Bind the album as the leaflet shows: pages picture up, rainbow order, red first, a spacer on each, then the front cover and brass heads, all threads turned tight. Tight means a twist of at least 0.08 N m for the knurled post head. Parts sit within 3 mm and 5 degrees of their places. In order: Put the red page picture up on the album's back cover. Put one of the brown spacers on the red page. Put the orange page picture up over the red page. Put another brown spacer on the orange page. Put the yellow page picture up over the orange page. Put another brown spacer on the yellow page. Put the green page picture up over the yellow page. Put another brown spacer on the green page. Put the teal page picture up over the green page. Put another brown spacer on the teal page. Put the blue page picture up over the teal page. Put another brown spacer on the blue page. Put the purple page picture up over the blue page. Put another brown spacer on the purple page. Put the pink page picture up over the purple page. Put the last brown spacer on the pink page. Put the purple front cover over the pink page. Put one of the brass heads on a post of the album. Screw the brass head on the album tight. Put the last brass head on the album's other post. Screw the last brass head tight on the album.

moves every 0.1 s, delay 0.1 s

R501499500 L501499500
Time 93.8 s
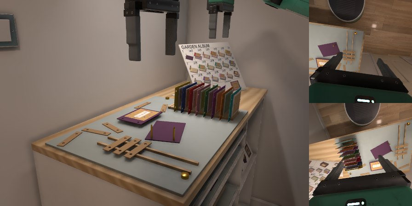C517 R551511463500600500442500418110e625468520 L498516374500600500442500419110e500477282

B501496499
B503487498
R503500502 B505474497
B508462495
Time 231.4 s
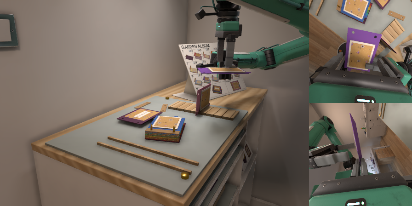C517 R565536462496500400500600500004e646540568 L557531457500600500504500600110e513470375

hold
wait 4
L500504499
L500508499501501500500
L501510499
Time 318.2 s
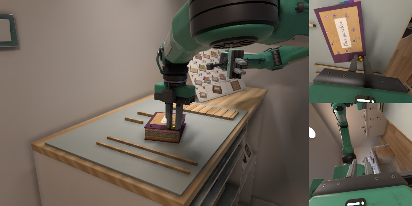C517 R576537466496500400500600500022e657541571 L513574423500600500583500445018e521495334

L502499501500544500500e498498504
L502499501500552500500
L502499501500553500500
L502500501500553500500e499498502
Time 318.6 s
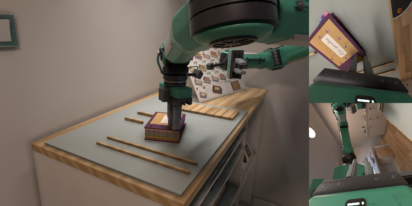C517 R576537465496500400500600500022e657541571 L513574423499600500533500406018e521495334

L502500501500552500500
L502500501500553499500
L501500501500554499500e498499504
L501500501500554500500
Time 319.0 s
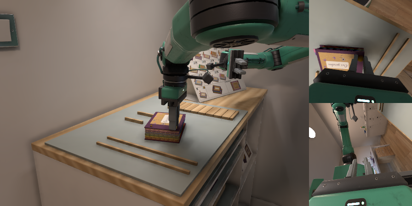C517 R576536465496500400500600500022e657541571 L513574424500600500455500411018e521495334

L501500501500553500500
L501500501500553500500e499499501
L501500501500553500500
L502500501500553500500
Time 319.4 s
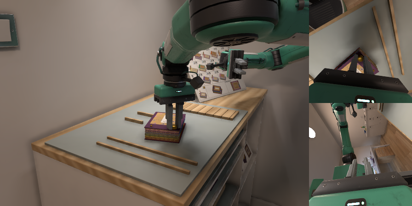C517 R576537465496500400500600500022e657541571 L513574424500600500404500471018e521494334

L502501501500553500500e499498501
L502501501500554500500
L501501501500554500500
L501501500500553500500e499498501
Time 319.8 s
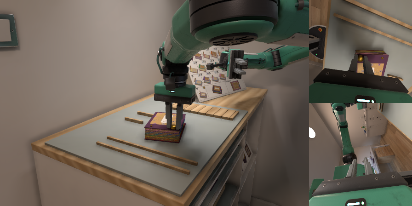C517 R576536465496500400500600500022e657541571 L513574424500600500413500549018e521494334

L501501500500553500500
L501501500500553500500
L501501501500553500500e498499503
L501501501500553500500
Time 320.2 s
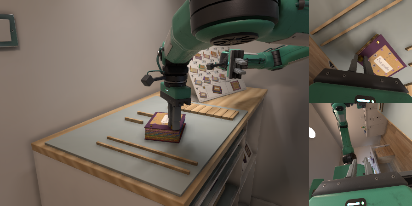C517 R576537466496500400500600500022e657541571 L513574424500600500476500597018e521494334

L501501501500554500500
L501502500500554500500e499499502
L501502500500553500500
L501502500500553500500
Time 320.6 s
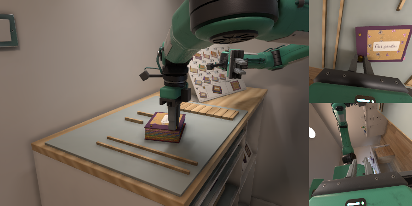C517 R576537465496500400500600500022e657541571 L513574424500600500554500584018e521493334

L501502500500550500500e498498504
L502502500500536500500
L502501500500521500500
L502501500500510500500
